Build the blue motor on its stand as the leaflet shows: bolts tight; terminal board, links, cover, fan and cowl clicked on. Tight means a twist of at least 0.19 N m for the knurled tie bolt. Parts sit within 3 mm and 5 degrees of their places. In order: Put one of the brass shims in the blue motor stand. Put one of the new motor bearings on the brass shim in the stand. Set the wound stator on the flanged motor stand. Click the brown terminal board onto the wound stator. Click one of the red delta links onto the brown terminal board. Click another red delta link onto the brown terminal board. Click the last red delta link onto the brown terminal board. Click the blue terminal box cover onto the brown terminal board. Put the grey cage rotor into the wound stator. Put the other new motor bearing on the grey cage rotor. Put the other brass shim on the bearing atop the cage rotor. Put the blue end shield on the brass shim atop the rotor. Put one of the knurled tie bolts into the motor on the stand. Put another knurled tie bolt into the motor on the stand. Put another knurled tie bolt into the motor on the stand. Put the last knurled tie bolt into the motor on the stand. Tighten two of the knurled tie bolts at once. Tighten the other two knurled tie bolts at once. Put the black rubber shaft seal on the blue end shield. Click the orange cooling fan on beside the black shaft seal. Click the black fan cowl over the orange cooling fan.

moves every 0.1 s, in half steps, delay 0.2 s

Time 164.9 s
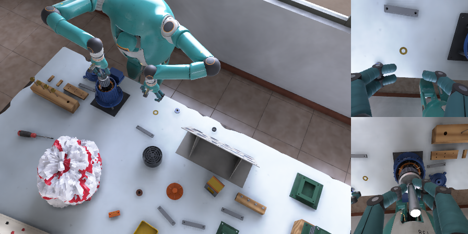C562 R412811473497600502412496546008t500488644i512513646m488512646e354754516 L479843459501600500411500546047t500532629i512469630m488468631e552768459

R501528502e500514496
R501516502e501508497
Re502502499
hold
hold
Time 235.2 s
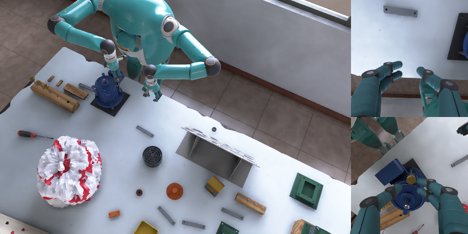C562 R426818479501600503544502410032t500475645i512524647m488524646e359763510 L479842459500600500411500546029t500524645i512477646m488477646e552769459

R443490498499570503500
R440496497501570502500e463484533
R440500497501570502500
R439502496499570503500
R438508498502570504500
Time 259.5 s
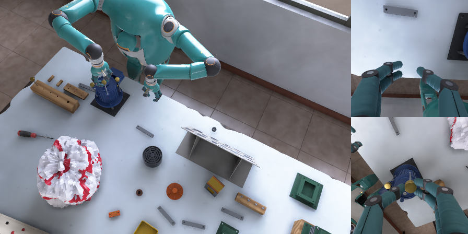C562 R417805457501600500419501441015t500484645i512517646m488516646e364754510 L479842459500600500411500546029t500524645i512477646m488477646e552769459

R500558500500498500500
R501556502
R499552503
R500538500
R500524500
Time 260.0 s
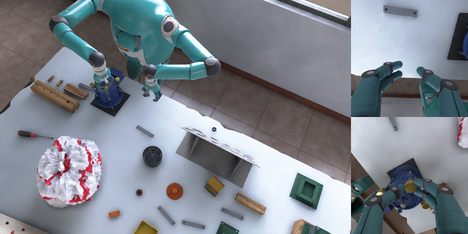C562 R417820457501600500420501440015t500484645i512517646m488516646e362762509 L479843459500600500411500546029t500524645i512477646m488477646e552769459

R500512500
hold
hold
hold
hold
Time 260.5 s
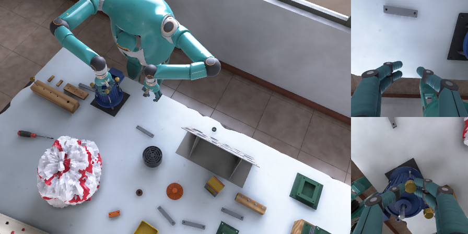C562 R417826457501600500420501440015t500484645i512517646m488516646e362765508 L479842459500600500411500546029t500524645i512477646m488477646e552769459

R499502498
hold
R500504500
R502504499
R500506500
R500504500
R500504500
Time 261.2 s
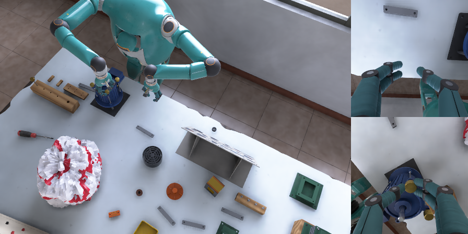C562 R417827457501600500420501440015t500484645i512517646m488516646e362766508 L479842459500600500411500546029t500524645i512477646m488477646e552769459

R500504500
R500504500
R500504500
R500504500
hold
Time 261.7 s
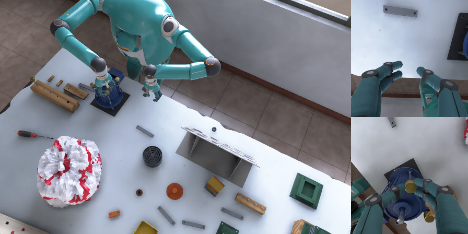C562 R416828457501600500420501441015t500484645i512517646m488516646e362767508 L479842459500600500411500546029t500524645i512477646m488477646e552769459

hold
Rt500507498i500494498m500495499
Rt500499500i500499500m500499500
R502500499t500498500i500502500m500502500
Rt500497500i500503500m500503500
Rt500497500i500504500m500504500
Rt500495500i500505500m500505500
Rt500495500m500505500
Rm500503500
R498498501t500497500m500502500
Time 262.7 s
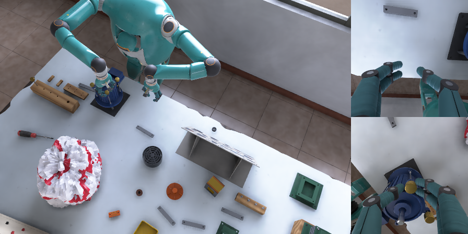C562 R417829457501600500420501440024t500480645i512521647m488520646e362767508 L479843459500600500411500546029t500524645i512477646m488477646e552769459

R498488501i500501500
R498476501500502500500
R498454501500506500500
R489438501501512502500t500498500i500502500m500502500
R457442509501520502500
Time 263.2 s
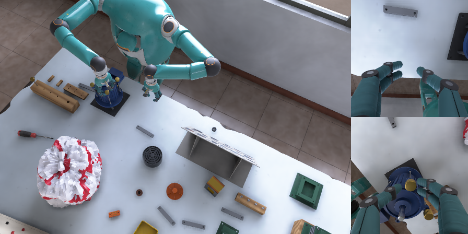C562 R416826457501600500419501441032t500475645i512524647m488524646e362766508 L479842459500600500411500546029t500524645i512477646m488477646e552769459

R422458518500528500500e444470540
R398486526500530500500e430484552
R390508528500530500500
R389520526500530500500
R390526528503530501500
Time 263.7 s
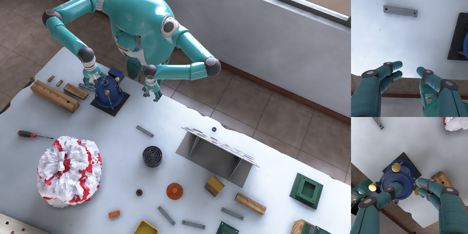C562 R401814461500600499409500458035t500473645i512526647m488525646e352758517 L479843459500600500411500546029t500524645i512477646m488477646e552769459

R390526528503532501500
R391526525500532500500
R391526525500530500500
R390524528501530502500
R390526528501530502500e468504555
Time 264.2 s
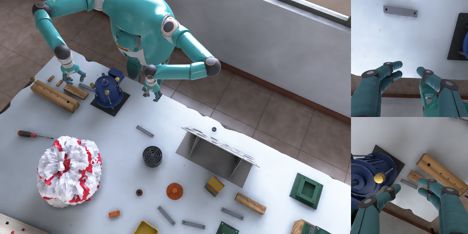C562 R371820468501600500401500487035t500473645i512526647m488526646e335762534 L479842459500600500411500546029t500524645i512477646m488477646e552769459

R390526528500530500500
R389524526500530500500
R389524526501530502500
R391526525501530502500
R391526525499530503500
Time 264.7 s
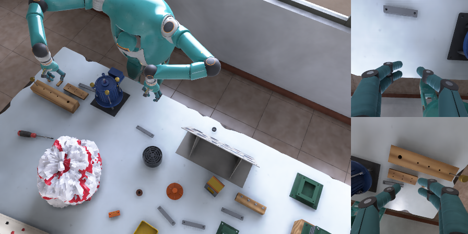C562 R341827476501600500401501516035t500473645i512526647m488526646e326764549 L479842459500600500411500546029t500524645i512477646m488477646e552769459

R392526527499530503500
R397524527500530500500
R410522522500526500500
R428518517501520502500
R449512511499512503500
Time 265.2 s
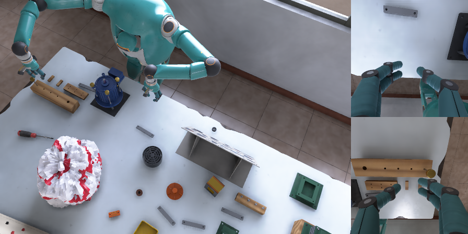C562 R311834484500600500410500543035t500473645i512526647m488526646e323769557 L479842459500600500411500546029t500524645i512477646m488477646e552769459

R470506507499508503500
R487502505
hold
R500500500500500500500
hold
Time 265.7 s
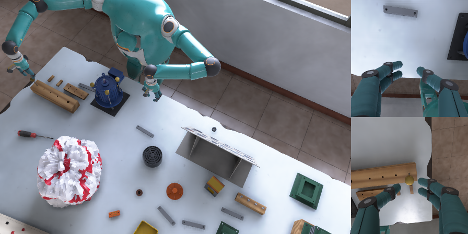C562 R299837487500600500416500554035t500473645i512526647m488526646e322771557 L479842459500600500411500546029t500524645i512477646m488477646e552769459

hold
R502508499
R504520498e502502495
R504532498e502506495
R502534499499500498500
R501534502
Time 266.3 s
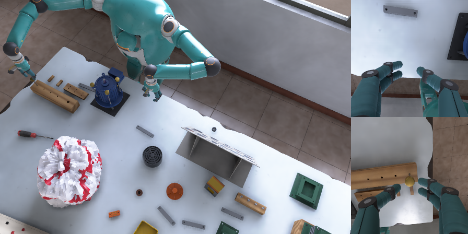C562 R299840486500600500416500554035t500473645i512526647m488526646e322771556 L479842459500600499411500546029t500524645i512477646m488477646e552769459

R500522500
R500512500
R500504500
hold
Rt500504500i500496500m500496500
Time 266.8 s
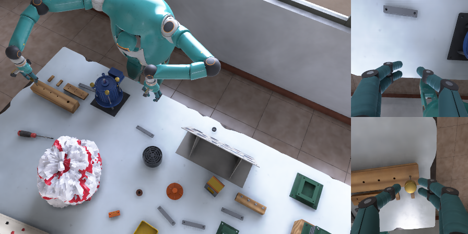C562 R299847486501600500416500554035t500473645i512526647m488526646e322774556 L479842459500600500411500546029t500524645i512477646m488477646e552769459

Rt500511500i500488500m500488500
Rt500511500i500488500
Rt500506500i500495500m500496500
Rt500503499i500497499m500498499
Rt500509496i500493496m500495497
Rt500514494i500488495m500490496
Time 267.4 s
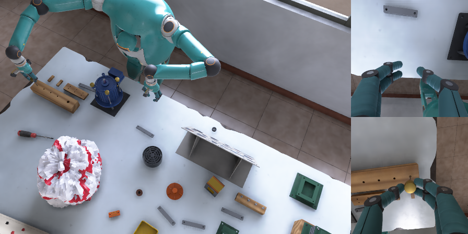C562 R299846486500600500416500554019t500481646i512518647m488517647e322774556 L479842459500600500411500546029t500524645i512477646m488477646e552769459

hold
Rt500513495i500488496m500491497
Rt500511496i500490497m500493498
Rt500508497i500491498m500495499
hold
Ri500491497m500494498
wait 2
R500488500
R500476500
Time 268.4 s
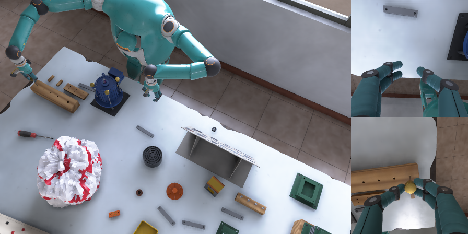C562 R299847486500600500416500554016t500483645i512517647m488515646e322774556 L479842459500600500411500546029t500524645i512477646m488477646e552769459

R499456498
R500440500
R500432500501504502500t500510496i500490496m500493498
R502428499501510502500t500512496i500489496m500492498
R515420499500526500500t500513495i500488496m500491497
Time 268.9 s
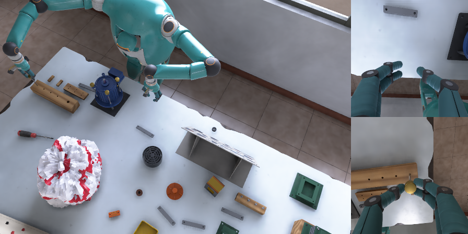C562 R299838486500600500416500554016t500483645i512517647m488515646e322770557 L479842459500600500411500546029t500524645i512477646m488477646e552769459

R532414501500542500500
R563424504500552500500
R591442502500554500500
R606456504500554500500
R610462504500552500500e506468508
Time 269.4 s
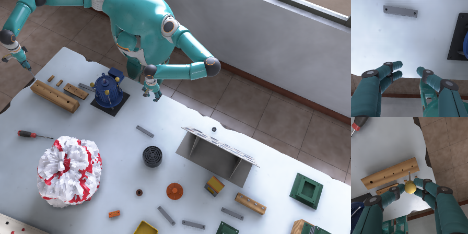C562 R307816487500600500435500576015t500483645i512516647m488515646e323761559 L479842459500600500411500546029t500524645i512477646m488477646e552769459

R613464505500550500500
R613464505499550498500
R613466505501552497500
R612466503501552497500
R610466504500550500500
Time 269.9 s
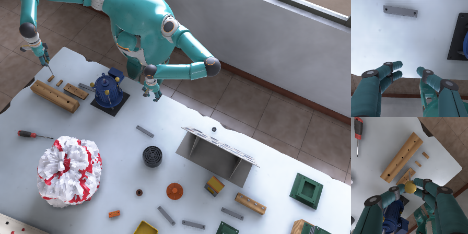C562 R337806488499600499478500597015t500483645i512516647m488515646e325753561 L479842459500600500411500546029t500524645i512477646m488477646e552769459

R611464506500550500500e524464467
R611464506499552498500e530460462
R610466504501552497500e534462457
R612468503502552499500
R613472505500552500500
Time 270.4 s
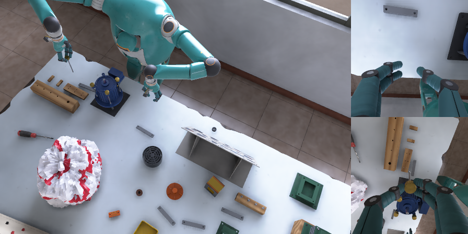C562 R368796489500600500526501597015t500483645i512516647m488515646e330745553 L479843459500600500411500546029t500524645i512477646m488477646e552769459

R613482505499550498500
R607490503499550498500
R581514503500546500500
R551534503500538500500e527488475
R523536501499524498500
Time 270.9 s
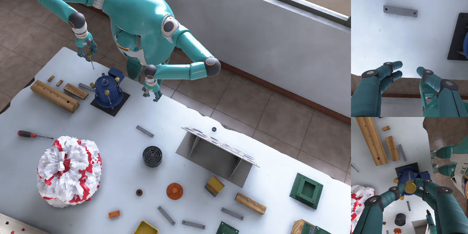C562 R398790489500600500567500574015t500483645i512516647m488515646e343735539 L479843459500600500411500546029t500524645i512477646m488477646e552769459

R505526502
R498514501
hold
R500500500
hold
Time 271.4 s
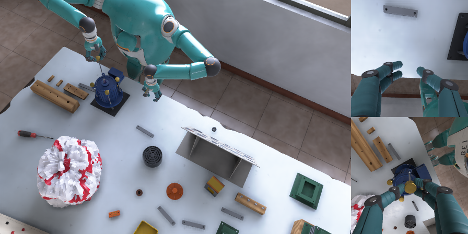C562 R405797490500600500580500560015t500483645i512516647m488515646e346734535 L479842459500600500411500546029t500524645i512477646m488477646e552769459

R500500500
R500504500501502497500
R500510500
R500512500501502497500
R501510502
R501510502
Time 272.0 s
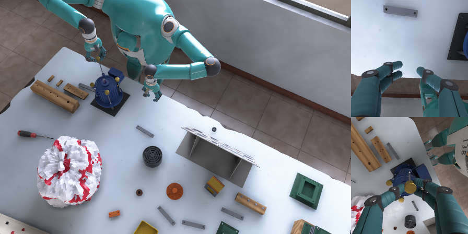C562 R405799490502600500581499559015t500483645i512516647m488515646e346735535 L479842459500600500411500546029t500524645i512477646m488477646e552769459

R500510500
R500510500
R500510500
R500508500
R500504500
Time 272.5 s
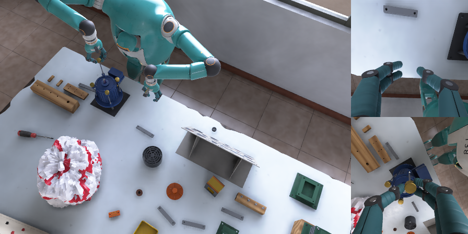C562 R406802490502600500581498559015t500483645i512516647m488515646e345736535 L479842459500600500411500546029t500524645i512477646m488477646e552769459

R500502500
hold
hold
R500508500
R500518500
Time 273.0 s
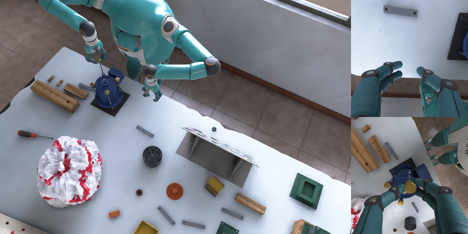C562 R406803490502600500581498559015t500483645i512516647m488515646e345737534 L479842459500600500411500546029t500524645i512477646m488477646e552769459

R500534500502500499500
R501546502
R500556500
R500558500
R499556503
